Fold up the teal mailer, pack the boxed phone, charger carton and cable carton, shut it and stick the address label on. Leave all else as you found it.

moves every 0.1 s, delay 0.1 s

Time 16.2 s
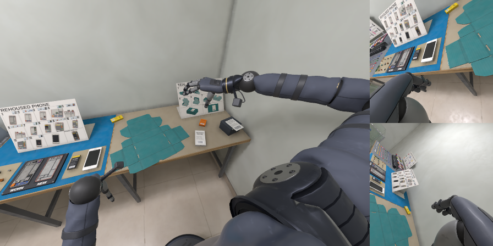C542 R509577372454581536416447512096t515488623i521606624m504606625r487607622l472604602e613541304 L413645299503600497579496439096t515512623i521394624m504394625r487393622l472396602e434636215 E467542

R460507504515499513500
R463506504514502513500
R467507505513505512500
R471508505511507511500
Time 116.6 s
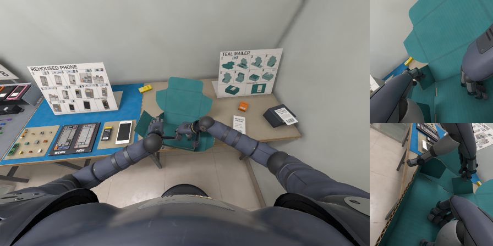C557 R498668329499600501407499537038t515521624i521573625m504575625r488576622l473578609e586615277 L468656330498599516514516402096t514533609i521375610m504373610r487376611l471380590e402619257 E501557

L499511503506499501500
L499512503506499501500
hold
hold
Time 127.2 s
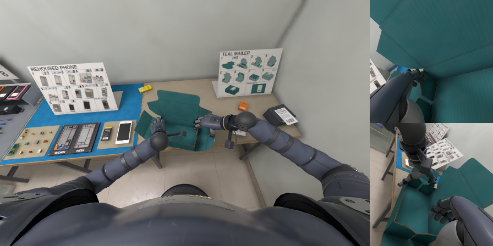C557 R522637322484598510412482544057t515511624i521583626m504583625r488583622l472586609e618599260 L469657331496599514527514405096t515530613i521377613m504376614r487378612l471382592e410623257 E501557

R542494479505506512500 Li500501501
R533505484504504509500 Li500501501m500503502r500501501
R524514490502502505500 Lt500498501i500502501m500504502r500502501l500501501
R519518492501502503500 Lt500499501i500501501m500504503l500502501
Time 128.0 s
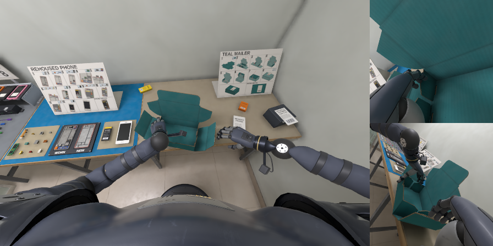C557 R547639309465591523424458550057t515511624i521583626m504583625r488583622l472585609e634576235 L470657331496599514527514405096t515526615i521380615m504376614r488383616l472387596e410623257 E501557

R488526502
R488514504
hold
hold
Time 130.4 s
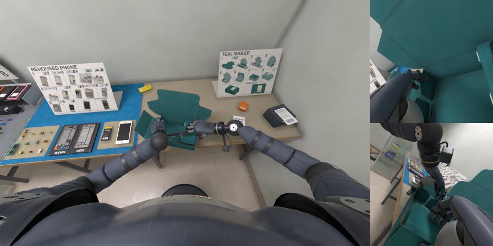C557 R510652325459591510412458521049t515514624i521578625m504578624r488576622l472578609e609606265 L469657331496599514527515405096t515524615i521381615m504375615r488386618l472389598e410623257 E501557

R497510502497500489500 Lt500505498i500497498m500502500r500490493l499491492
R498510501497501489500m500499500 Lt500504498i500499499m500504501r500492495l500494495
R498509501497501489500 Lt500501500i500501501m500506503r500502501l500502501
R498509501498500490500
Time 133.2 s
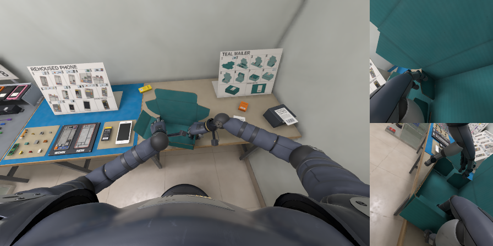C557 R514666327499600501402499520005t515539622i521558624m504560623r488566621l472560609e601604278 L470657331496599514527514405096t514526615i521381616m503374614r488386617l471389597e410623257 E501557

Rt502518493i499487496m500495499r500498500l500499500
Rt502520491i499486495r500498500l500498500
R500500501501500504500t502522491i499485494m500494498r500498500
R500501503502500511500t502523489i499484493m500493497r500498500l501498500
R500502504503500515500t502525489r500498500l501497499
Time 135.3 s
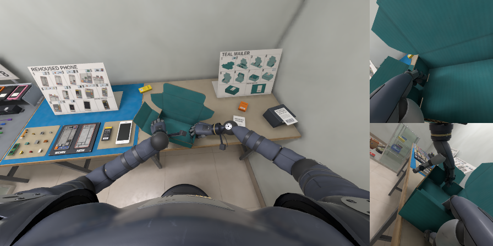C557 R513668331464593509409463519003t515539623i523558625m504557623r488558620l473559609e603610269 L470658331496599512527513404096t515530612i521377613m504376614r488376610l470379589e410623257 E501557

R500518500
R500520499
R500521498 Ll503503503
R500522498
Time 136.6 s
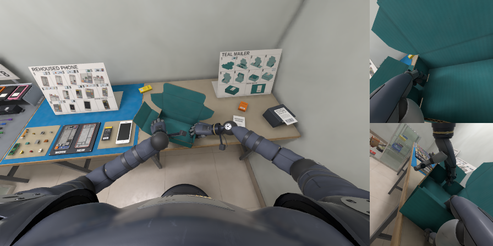C557 R513669332465593511409464518004t516541621i521560625m504559624r487559621l472561609e602610270 L470658331496599513526513404096t515530612i521377613m504376614r488376610l471379588e410623258 E501557

R501523498496501498500t500502501m500498500r500499500 Ll503505504
R502523498497501497500t500501501i500496499m500499499 Lr497496498
R503523498497501497500t499500501l500499500
R504524498496501498500 Lr497495498l503503502
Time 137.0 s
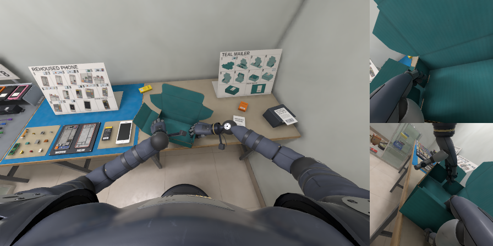C557 R514669332469594510407467519004t516541622i521561625m504560625r487560622l472563609e602609271 L470658331496599513526513404096t515530612i521377613m504376614r487377611l472383592e410623258 E501557

Rt499499501
Rm500498500l501499500 Lr498495497l502501501
Ll502500500
Ri499496499
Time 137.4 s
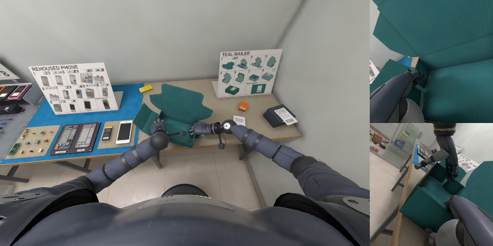C557 R514669332470595509407469519005t516541621i521561625m504561625r487560622l472564609e603609271 L470658331496599512526513404096t515530612i521377613m504376614r487377611l472384593e411623258 E501557

Rl500499500 Lr498495497
Rt499498501 Ll502500500
Ri500496499
Lr499497498l502500500
R504523498497501498500t500499501 L501498504l502500499
R502520498497502496500i500495499 L501486503l502499499e498498507
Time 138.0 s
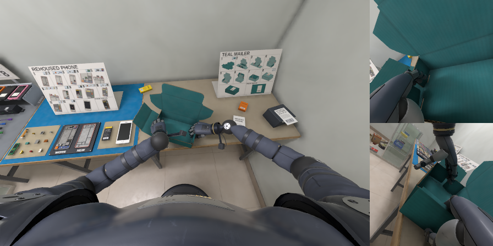C557 R514669332469595509407468519005t516541621i521561625m504561625r487560622l472564609e603609271 L470658331497599512527513404096t515530612i521377613m504376614r487375610l471381591e411623258 E501557

R500516498496503494500 L500473503r499498499
R499511499496504493500t500500501 L500468503r501500500l500498498
R498507499496504494500 L500470502r501503502
R497504499497504494500 L500483502r501503502l500499499
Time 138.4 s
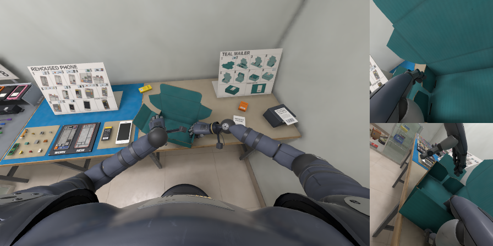C557 R513669331476597508406474523005t516540622i521560625m504560625r487560622l472564609e603607273 L470648331497599512527513404096t515530612i521377613m504376614r486372608l471381590e410622261 E501557

R496501500497504495500 L500495501
R497501500
Rt501504499i500498499
R500501499 L500501500
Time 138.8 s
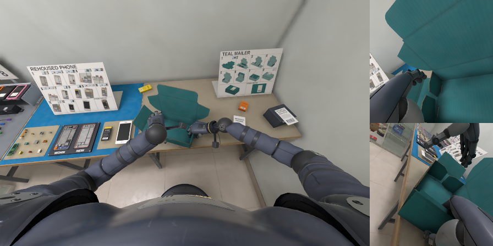C557 R512668331482598506406482528006t515538623i521559625m504560625r487560622l472563609e602606274 L470643330497599512527512404096t515530612i521377613m504376614r487375610l471380589e411622261 E501557

hold
hold
hold
R501501499t501504499
R501501498 L501501501
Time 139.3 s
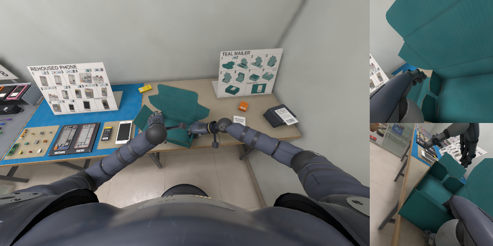C557 R512668331482598505406482528006t516538623i521559625m504560625r487560622l472563609e602606274 L470643330497599512527512404096t515530612i521377613m504376614r487375610l471380589e411622261 E501557

R500501498
hold
Rt501504499
hold
Lt500499501i500501501
Lt500496503i500504504m500502501r501501501
Lt502491506i500508506m500508505r501505504l500502503
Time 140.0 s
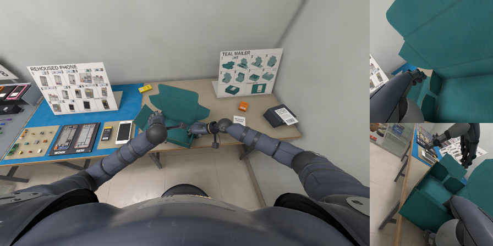C557 R512668330482598505406482528006t516539623i521560625m504560625r487560622l472563609e603606274 L470643331497599512527512404096t515530612i521377613m504376614r487375610l471380589e411622262 E501557

Lt500486508i500513509m500509507r500506505l500506506
Lt499486508i500511507m500512509r500515509l501512510
Lt500490505m500508505r500512507l500509508
Lt503496502i500506502m500508503r500510505
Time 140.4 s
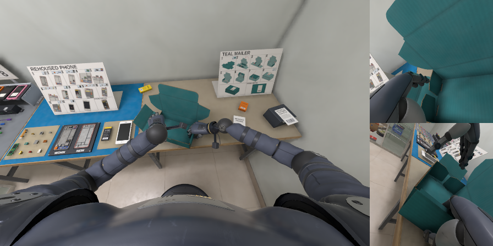C557 R512668330482598505406482528006t516539623i521560625m504560625r487560622l472563609e603606274 L470643331497599512527512404096t515519619i521386621m504384620r488381615l471384593e411622262 E501557

Lt500499500m500505501l500504503
Li500502501m500503501r500502501l501504503
hold
hold
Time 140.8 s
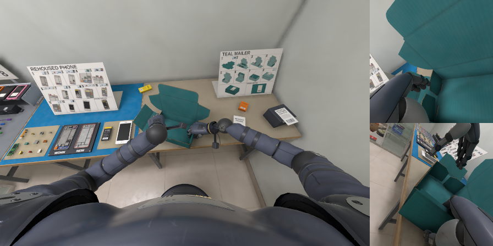C557 R512668330482598505406482528006t516539623i521560625m504560625r487560622l472563609e603606274 L470643331497599512527512404096t516512623i521394624m504393625r488393621l471393601e411622262 E501557

hold
hold
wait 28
L500501501500508500500t500496501i500501500m500502500r500502500l500501501
L500501503499516501500t500483502i500510501m500511500r500511500l500507504
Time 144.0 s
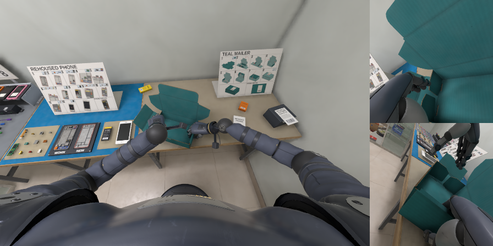C557 R512668330482598505406482528006t516539623i521560625m504560625r487560622l472563609e603606274 L470643331497599512527512404096t515513622i521394624m504394625r488393621l472395602e411622262 E501557

L500501504499518501500t500482502i500513501m500513500r500512500l500509505e478487504
L500501504499518501500t500485500i500514500m500512500r500512500l500509505
L501501504499518501500t500488500i500512500m500512500r500512500l501510504
L501500504499518500500t500487500i500512500m500512500r500512500l501511502
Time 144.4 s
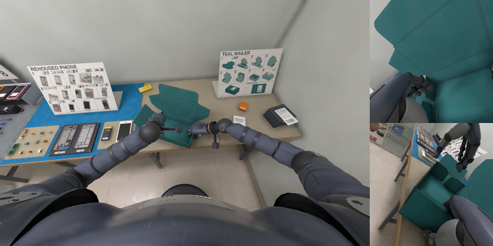C557 R512668330482598505406482528006t516539623i521560625m504560625r487560622l472563609e603606274 L470644332498599511501511401073t515495624i521408625m504406625r488405621l472404607e403617263 E501557

L501500504499518500500t500492500i500513500m500512500r500512500l500512501
L500501504499518501500t500495500i500505500m500511500r500511500l500511500
L500501504499518501500t500497500i500505500m500505500r500505500l500504500
Ri499497500r501500500l499500500 L501501504499518501500t500502500i501500500m500499500r500504500l500503500
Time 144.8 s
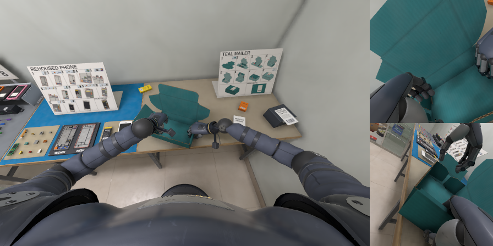C557 R512668330482598505406482528006t516539623i521560625m504560625r487560622l472563609e603606274 L471644334499599510474510404047t515484624i521422625m504421625r488421622l473420609e395611265 E501557

L501501504499518501500t500497500i500504500m500499500l500501500
L501501504499518500500t500498500i500502500m500502500
L501501504499518500500t500497500m500502500
L501501504499519501500t500499500m500502500
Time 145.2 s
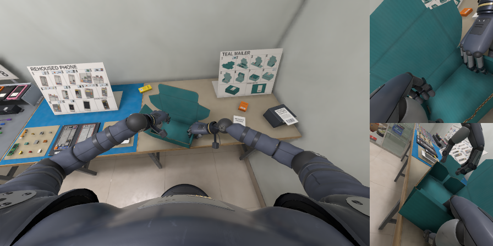C557 R512668330482598505406482528006t516539623i521560626m504560625r488560622l471563609e603606274 L471645336501600509448508415043t515482624i521425625m504422625r488424622l473422609e390605268 E501557

L500501504499518501500m500501500
L501501504499518501500
L501501504499518501500
L501501504499518501500
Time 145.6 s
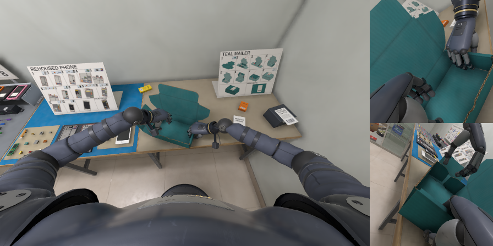C557 R512668330482598505406481528006t516539623i521560626m504560625r488560622l471563609e603606274 L472645337501600507426505433041t515481624i521425625m504425625r488424622l473422609e387599272 E501557

L501501504499518500500
L501500504499519500500
L501501504499519501500
L501501504499518501500
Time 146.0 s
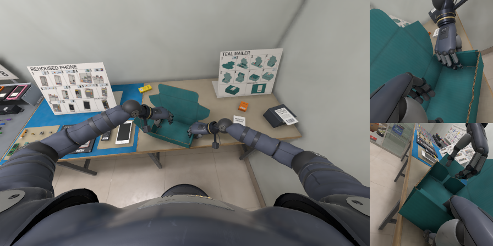C557 R512668330482598505406482528006t516539623i521560626m504560625r488560622l471563609e603606274 L472646339502600505410504456041t515481624i521425625m504425625r488424622l473422609e387594278 E501557

L501501503498518501500
L501501504499518501500
L501501504499518501500
L501501504499518501500
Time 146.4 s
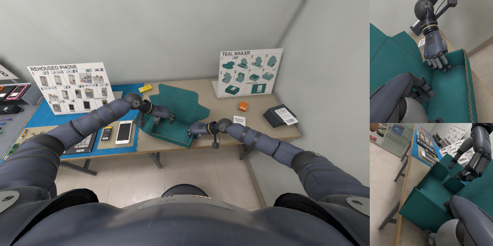C557 R512668330482598505406482528006t516539623i521560626m504560625r488560622l471563609e603606274 L473646340501600503402502479041t515481624i521425625m504425625r488424622l473422609e391593283 E501557

L501502504499518501500
L501506503499516501500
Rt500504499r499499500l501499500 L500518503500511501500
L500530502500507501500
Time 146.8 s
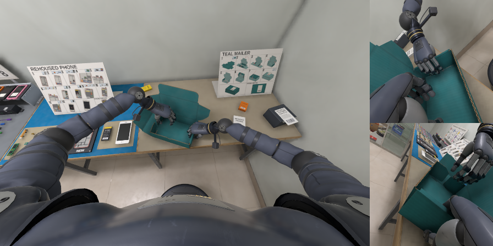C557 R512668330482598505406482528006t516539623i521560626m504560625r488560622l471563609e603606274 L473647342501600501400500508041t515481624i521425625m504425625r488424622l473422609e396593289 E501557

L500538500e512511500
L500540501e511512499
L500533500e509511498
L500522500
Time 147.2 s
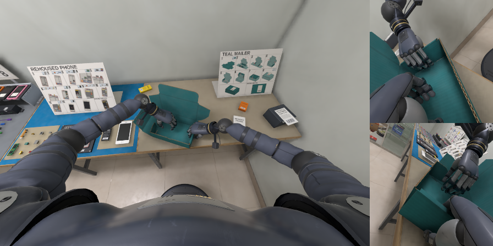C557 R512668330482598505406482528006t515539623i521560626m504560625r487560622l472562609e603606274 L473663343500600501401500515041t515481624i521425625m504425625r488424622l473422609e402598289 E501557

L499510500
L500503500
Rt500505499r501498499l499500500
hold
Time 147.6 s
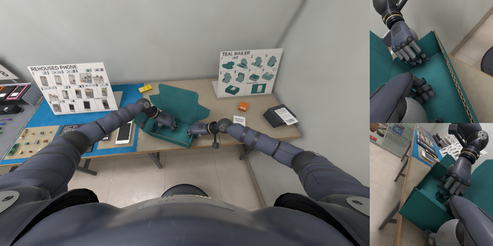C557 R512668330482598505406482528006t515539623i521560626m504560625r487560622l472562609e603606274 L473668343500600501401500515041t515481624i521425625m504425625r488424622l473422609e403600289 E501557

L499504500i500499500
L499506500
Ri500496499r500499500 L499508500
L499510500i500499501
hold
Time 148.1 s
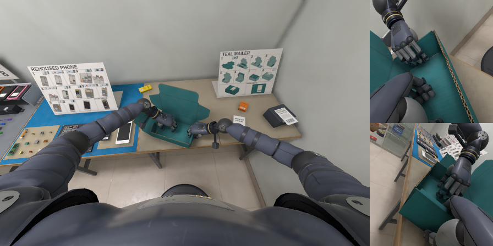C557 R512668330482598505406482528006t515539623i521560626m504560625r488560622l471562609e603606274 L473668343500600501401500515041t515482624i521426625m504425625r488424622l473422609e404600290 E501557

L498511500i500498501
L498511500
hold
Li499497501
Rt501509496i500494498m500498499l501499500
R500501500501501503500t503521490i500488495m500495498r500497499 L498512500i499496501
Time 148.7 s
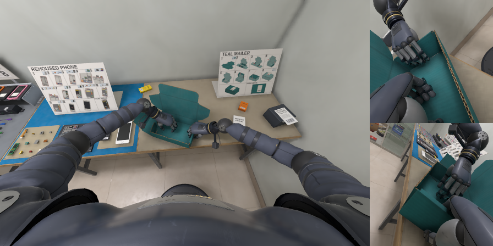C557 R512668330482598506406481528006t515539623i521560626m504560625r488560622l471562609e602606274 L473668343500600501401500515041t515482624i521426625m504425625r488424622l473422609e404600290 E501557

R499500500502503506500t505533481i499481491m501491496r500495498l501498500
R499499499503504508500t506536478i499479490m501490495r500494498
R499498499503504509500t506537478i499480491m501491496
R499497499503504511500i497482492
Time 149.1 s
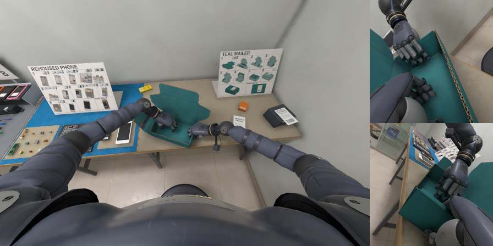C557 R512668330477597509408476530003t515539623i523558625m504558625r487558622l472563610e604607272 L473668343501600501401501515041t514481624i521426625m504425625r488424622l473422609e404600290 E501557

R499497499503505511500t505538477m500494497e505503487 Li499496501
R499498500503504509500l500496499 L498511499t502500501
Ri500484493m500495498 L498512498t504501501
Lt504502501i500498500
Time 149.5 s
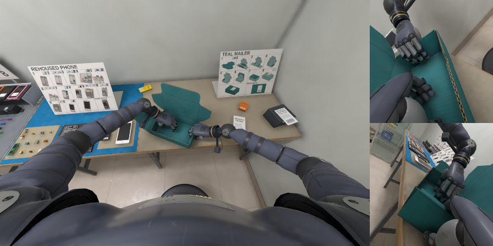C557 R512668329472595511410470532004t515537623i518556624m504556624r487556621l472564610e605607269 L474668344501600501401501515040t513480624i520424626m504425625r488424622l473422609e404600290 E501557

hold
Rl501498500 Lt505503501i500499500
R498498501
Lt506503501
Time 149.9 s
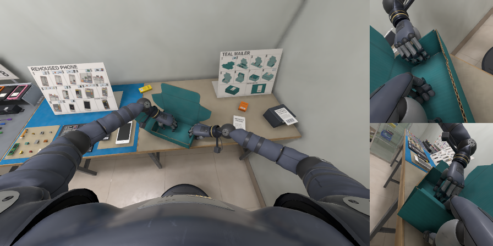C557 R512668330472595511410470532004t515537623i520556624m504556624r487556621l472564609e605607270 L474668344501600502401500515040t513480624i521424625m504425625r488424622l473422609e404600290 E501557

R498501501 Lt506504501i501500500
R498504501
R498507501
R497509501t506540476m500496498r501498500l499497500 Lt507504500
R497512501t505538479i499481491m500492495r501495498l500497500
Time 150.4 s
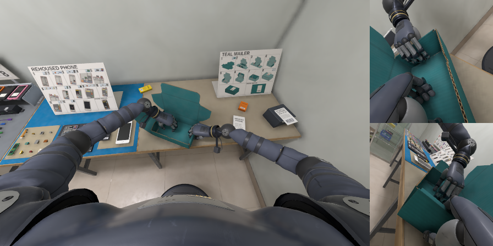C557 R512668330472595512410469532004t516537623i520556624m504556624r487556621l472565609e605607270 L474668344500600502401500515041t513480624i521424625m504425625r488424622l473422609e405600291 E501557

R497515501500503508500 L497513498t507504501i500500501
R497516500 L497514498
R496517499i495482492m501493496l501497499 Lt501498500i500501500m500501500
R496518498 Lt500492499i500503500m500502500
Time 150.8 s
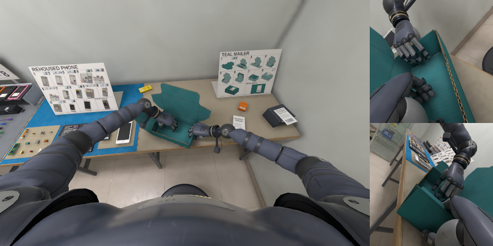C557 R512668332472595515410469529004t519537623i526556624m504555624r488555621l472563609e605607271 L474668345501600502401500514042t516482624i521425625m504425625r488424622l473422609e405600291 E501557

Lt500493499
Ri490485494m500494497
Li501503500
Ri493483492 Lt500495500i501502500m500499500
